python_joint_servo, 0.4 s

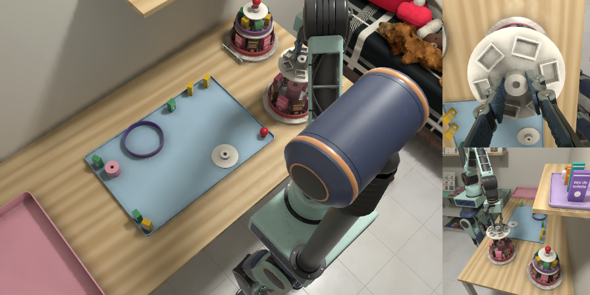R joints 30 35 -20 94 15 54 25, 402 -368 254, 0 0 -100, -99 -16 0, 32. Torso joints 442. Base. Camera -136 499 1374, 36 -34 -87, -66 -75 2
arm.servo_j([0.524, 0.604, -0.355, 1.647, 0.254, 0.936, 0.436])
arm.gripper.move(0.032)
torso.move(0.442)
base.move(0.000, 0.000, 0.000)

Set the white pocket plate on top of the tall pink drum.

arm.servo_j([0.533, 0.640, -0.344, 1.660, 0.269, 0.889, 0.424])
arm.gripper.move(0.029)
